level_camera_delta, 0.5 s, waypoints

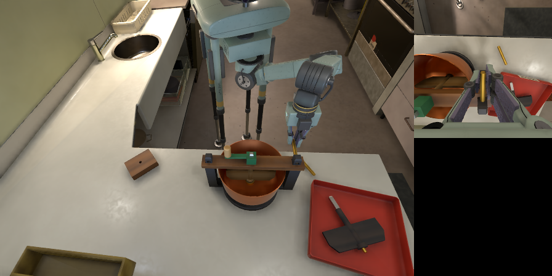R 223 588 446, 0 100 1, 100 0 -10, 11. Base. Camera 1672, -9 77 63, 99 12 0

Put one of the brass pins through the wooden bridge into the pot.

R496500463500500500496 B500500500
